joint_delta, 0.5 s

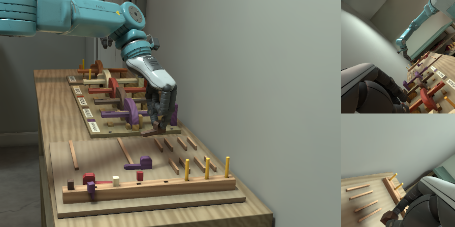R joints 118 67 -114 108 59 -93 107, 504 -448 115, 1 -1 -100, 40 -92 2, 3, tips 15 34 124, 16 59 126, 7 45 64. L joints 64 53 -37 70 130 -88 -74, 522 290 164, 4 -53 -85, -6 85 -53, 5, tips 15 -37 124, 21 -56 125, 4 -57 125. Torso joints 272. Base. Camera 220 -1396 424, 30 91 -28, 95 -30 4

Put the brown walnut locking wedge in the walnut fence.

R527512513673486629300497t500507498i501493498m500500500 L500500500501500500501501t500500500i500500500m500500499
